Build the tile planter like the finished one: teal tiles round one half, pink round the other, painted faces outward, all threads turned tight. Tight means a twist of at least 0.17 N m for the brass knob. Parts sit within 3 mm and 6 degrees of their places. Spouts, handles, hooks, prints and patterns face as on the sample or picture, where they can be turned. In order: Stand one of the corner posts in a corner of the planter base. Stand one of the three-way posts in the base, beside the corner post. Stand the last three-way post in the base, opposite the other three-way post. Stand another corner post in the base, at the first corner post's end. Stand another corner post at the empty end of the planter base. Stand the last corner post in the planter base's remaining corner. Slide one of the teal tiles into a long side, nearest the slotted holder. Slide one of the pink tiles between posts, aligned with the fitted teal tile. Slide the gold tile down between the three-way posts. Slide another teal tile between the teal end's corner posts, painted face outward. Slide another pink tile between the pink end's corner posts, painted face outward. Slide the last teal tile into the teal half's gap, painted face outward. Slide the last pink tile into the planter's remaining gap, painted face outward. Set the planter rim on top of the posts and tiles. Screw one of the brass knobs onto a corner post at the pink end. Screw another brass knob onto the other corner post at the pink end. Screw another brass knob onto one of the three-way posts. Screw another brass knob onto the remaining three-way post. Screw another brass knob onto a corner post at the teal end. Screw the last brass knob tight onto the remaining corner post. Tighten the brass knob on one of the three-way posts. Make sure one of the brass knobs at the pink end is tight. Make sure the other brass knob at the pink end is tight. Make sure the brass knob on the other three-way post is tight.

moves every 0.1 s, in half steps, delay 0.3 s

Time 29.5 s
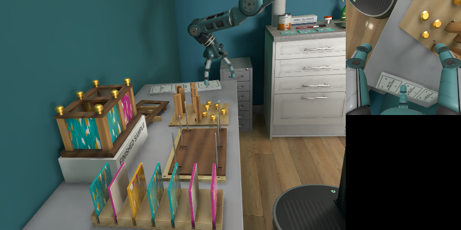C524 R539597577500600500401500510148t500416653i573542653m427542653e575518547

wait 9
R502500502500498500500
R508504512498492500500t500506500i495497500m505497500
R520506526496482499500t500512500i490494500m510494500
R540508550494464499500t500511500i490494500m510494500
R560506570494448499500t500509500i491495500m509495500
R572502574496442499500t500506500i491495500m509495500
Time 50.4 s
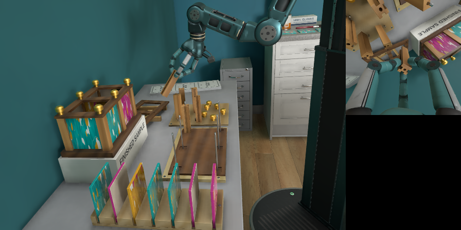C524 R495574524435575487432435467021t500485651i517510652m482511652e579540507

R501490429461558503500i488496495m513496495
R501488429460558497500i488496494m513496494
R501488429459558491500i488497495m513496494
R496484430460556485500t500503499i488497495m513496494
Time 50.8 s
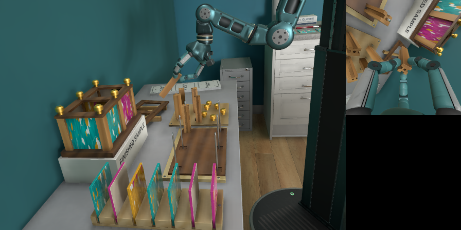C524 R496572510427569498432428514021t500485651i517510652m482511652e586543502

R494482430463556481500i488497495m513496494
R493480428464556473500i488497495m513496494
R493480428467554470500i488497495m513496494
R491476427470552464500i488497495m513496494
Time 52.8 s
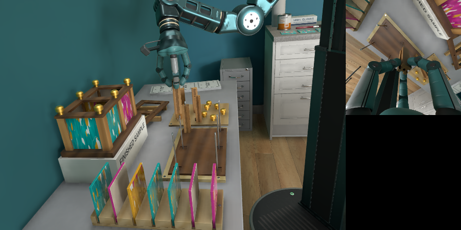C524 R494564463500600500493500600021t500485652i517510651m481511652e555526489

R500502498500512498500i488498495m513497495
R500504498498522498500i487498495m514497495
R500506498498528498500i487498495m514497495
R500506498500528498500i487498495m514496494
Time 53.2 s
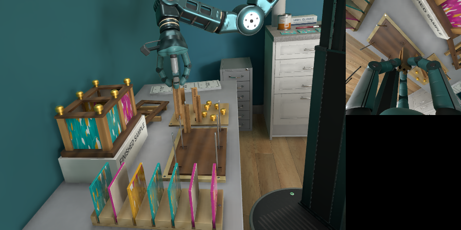C524 R494564463500600500494500600021t500485652i517510651m481511652e555526489

R500506498500518498500i488498495m514497494
R500510498i488498495m514497494
R500512500i488498496m514497495
R500512500i488498496m514497495
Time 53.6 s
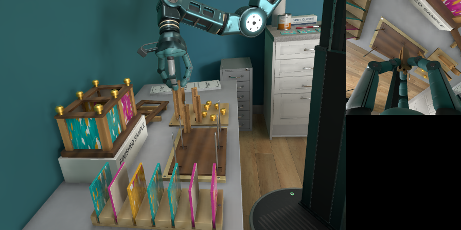C524 R494565463502600500513500599021t500485652i517510651m481511652e557528489

R500508500i488498495m514497494
Ri487498495m514497494
Ri487498495m514497494
Ri488498495m514497494
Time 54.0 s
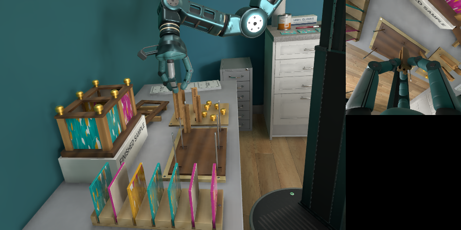C524 R494568462502600499514500599021t500484652i517510652m481511652e558528489

R500500500i488498495m514497494
R500510500i488498495m514497494
R500526500i488498495m514497494
R500552500i488498495m514497494
R500578500i488498495m514497494
R500594500i488498495m514497494
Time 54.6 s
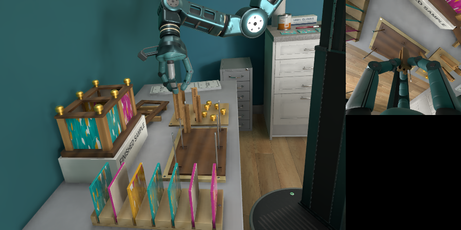C524 R494568462502600499514500599021t500484652i517510652m482511652e558528489

R500598500i488498495m514497494
R502584500i488498495m514497494
R502562500i488498495m514497494
R500536500i488498495m514497494
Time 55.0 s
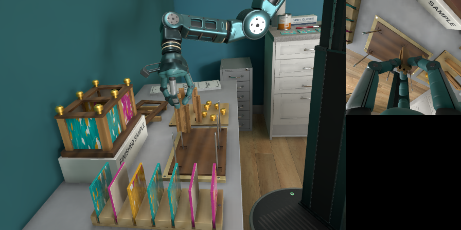C524 R494583462503600499514500599021t500484652i517510652m482511652e560530489

R500520500i488498495m514497494
R500510500i488498495m514497494
R500506500i488498495m514497494
R500504500i488498495m514497494
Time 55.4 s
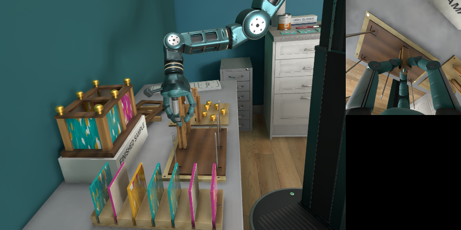C524 R494597462502600499514500599021t500484652i517510652m482511652e560530489

Ri488498495m514497494
Ri488498495m514497494
Ri488498495m514497494
Ri489498496m513496495
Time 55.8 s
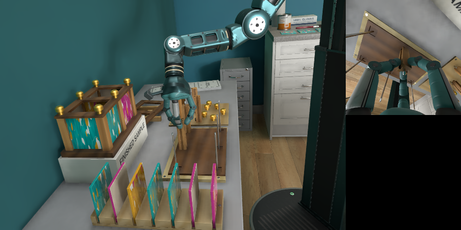C524 R494598462502600499514500599021t500485652i517510651m482511652e560530489

Rt500501499i495499498m506499497
Rt500499500i500500501m500500501
Ri501500500m499500500
Rt500498500i501501500m499501500
R500502500t500497500i502501499m499501499
Rt500496500i503502499m497502499
Rt500490500i507504500m494504500
Rt500491501
Ri503502501m498501501
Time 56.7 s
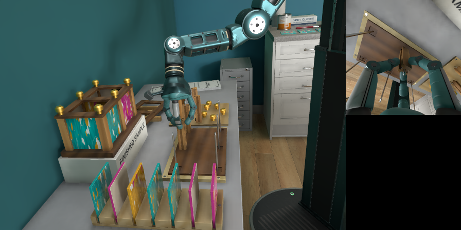C524 R494599462502600499514500599027t500482652i520511652m479512652e560530489

Ri500500501
R500492500
R500478500
R503458507
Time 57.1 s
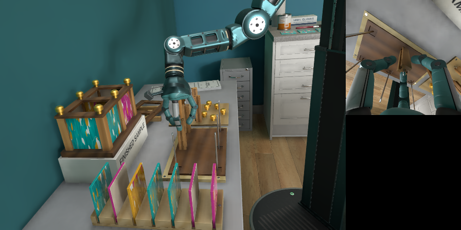C524 R494599462502600499514500599041t500472653i525515652m474515652e560530489

R505440517
R514440545500504500500t500499500i501501500m499500500
R525458578500508500500
R532480601498510498500t500499500
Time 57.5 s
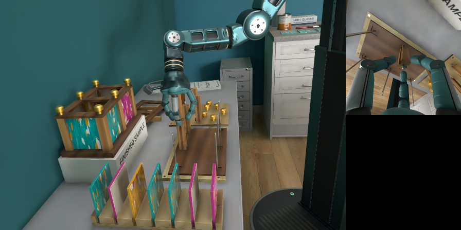C524 R494593463502600499514501599040t500472653i524514653m475514652e561530490

R535490610498510498500
R535496610500510498500
R535502608502512498500
R536506606502512500500
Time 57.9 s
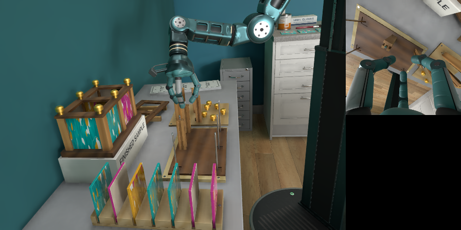C524 R499585479502600498519502598042t500471653i525515653m475515653e566534496

R536510604502512500500
R533518597504512503500
R529526585504510503500
R520528558502508502500
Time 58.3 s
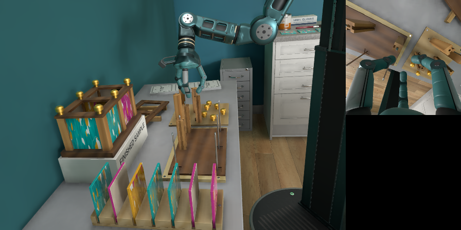C524 R507585502501600498527501596042t500471653i526515653m475515653e573538504

R509526528502504500500
R503518507
hold
hold
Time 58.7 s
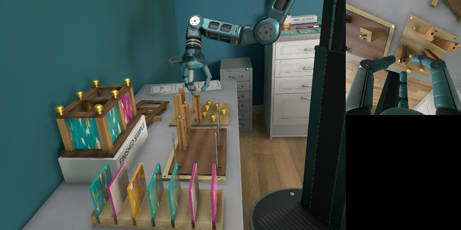C524 R512590517500600499534501594042t500471653i526515653m474515653e579539509

hold
hold
R500508500
R500516500500502500500t500503500i497498500m503499500
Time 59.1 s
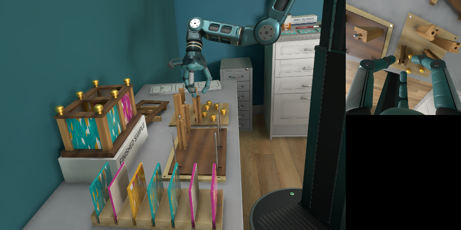C524 R512592517500600500533500594042t500471653i526515653m474515653e579540509

R500528500t500506500i495497500m504497500
R500534500
R500530500t500506500i495497500m505497500
R500520500t500506500i495497500m505497500
